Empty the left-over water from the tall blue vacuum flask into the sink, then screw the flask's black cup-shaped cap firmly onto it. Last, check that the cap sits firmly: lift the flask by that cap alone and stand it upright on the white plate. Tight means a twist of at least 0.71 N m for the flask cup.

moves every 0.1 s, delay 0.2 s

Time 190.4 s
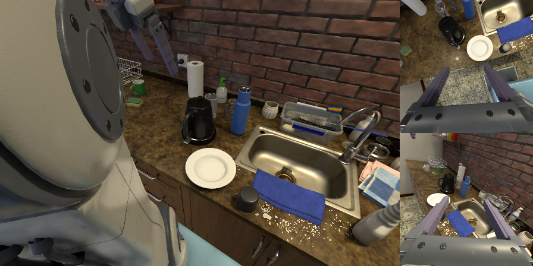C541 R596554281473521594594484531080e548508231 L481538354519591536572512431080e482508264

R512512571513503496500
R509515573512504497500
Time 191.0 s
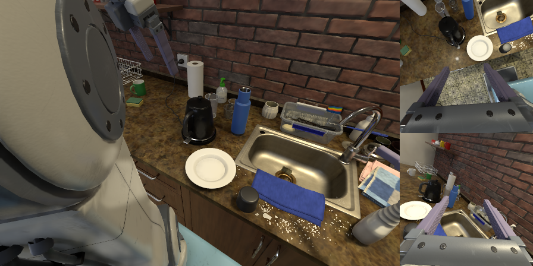C541 R601560315476503597593472524080e565507232 L481538354519591537572512431080e482508264

R494525571503505504500
R490527570502504504500
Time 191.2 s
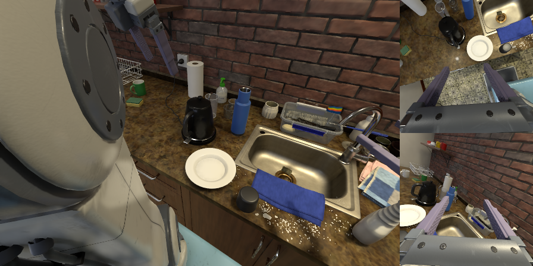C541 R601563326479499598594472520080e571509237 L481538354519591537572512431080e482508264

R487528569500504505500
R483530567499504505500
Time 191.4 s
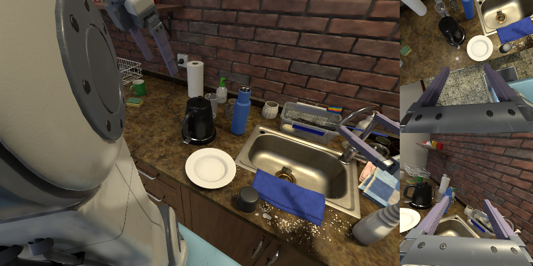C541 R600567338481497598595474518080e577511244 L481538354519591537572512431080e482508264

R481532566497504506500
R477534564496503506500
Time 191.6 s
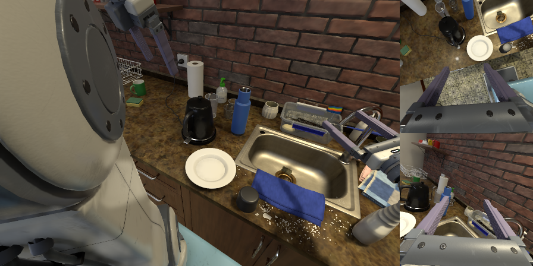C541 R598572349483496598596476516080e580514252 L481538354519591537572512431080e482508264

R475536562495503506500
R471537560493503506500
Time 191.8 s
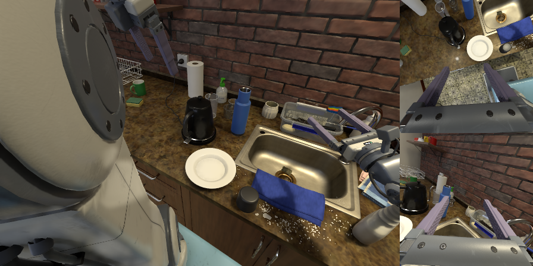C541 R595577359485497599597479514080e581517261 L481538354519591537572512431080e482508264

R469539558492502506500
R466540555491502506500
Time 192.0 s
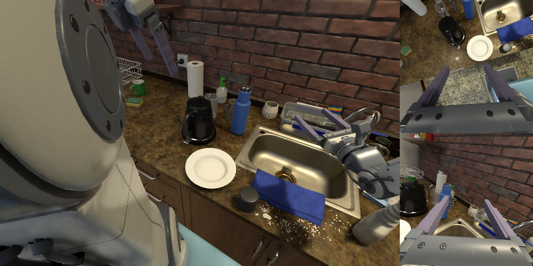C541 R591583369486499599598483514080e581521269 L481538354519591537572512431080e482508264

R463542553490501506500
R460544549489501505500
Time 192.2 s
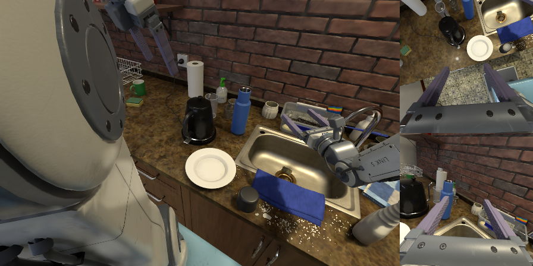C541 R586589379487503599598487513080e579525276 L481538354519591537572512431080e482508264

R458545546488500505500
R457547543487500504500
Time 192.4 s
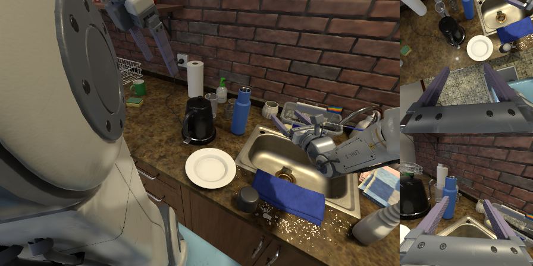C541 R580595387487508599599491513080e576529282 L481538354519591536572512431080e482508264

R456548541487500504500
R460548541488499503500
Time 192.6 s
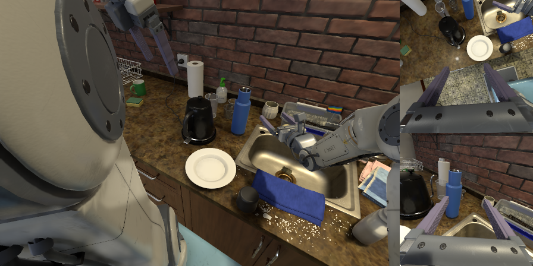C541 R575601393487513598599493514080e573533288 L481538354519591536572512431080e482508264

R467548541491499502500
R477542537
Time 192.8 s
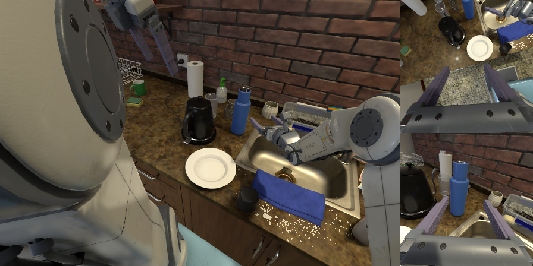C541 R567610401486521597599497514080e569538293 L481538354519591536572512431080e482508264

R486533530497500501500
R494521520
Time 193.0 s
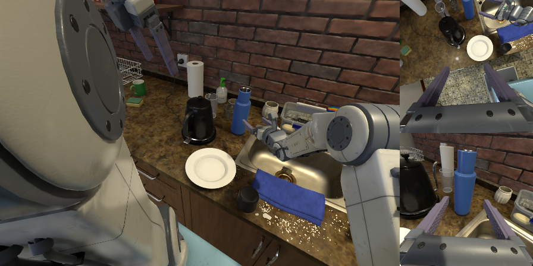C540 R560612408485526595599499516080e565539298 L480532353519591537572512432080e482503263

hold
hold
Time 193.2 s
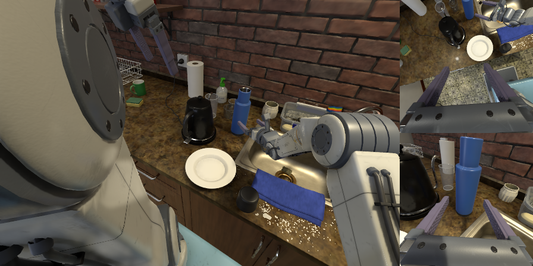C540 R558618413484527595599500516080e564545302 L480532353519591537572512432080e482503263

hold
hold
